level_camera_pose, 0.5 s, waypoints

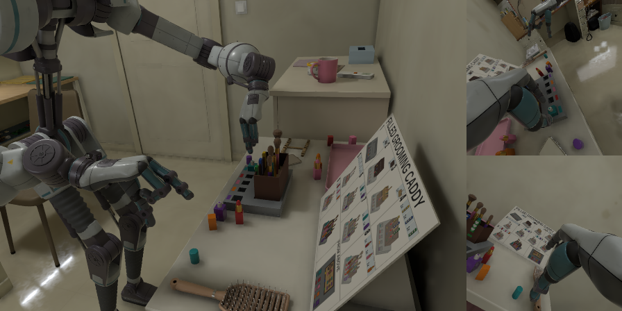R -166 374 552, 61 78 -14, 75 -63 -19, 74, tips 21 -8 153, 22 118 155, 9 54 93. L 29 417 932, 1 100 -2, 18 2 98, 18, tips 21 -31 153, 23 -85 154, 9 -54 93. Base. Camera 528, -3 44 90, 100 7 0
R458593388561578486575437481074t500500500i500500500m500500500 L507604483501600498518502598018t500500500i500500500m500500500 B500500500

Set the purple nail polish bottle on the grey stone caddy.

R465599400549586488583450477048t500517500i500480499 L506598495505600493482508598018t500501500i499500500
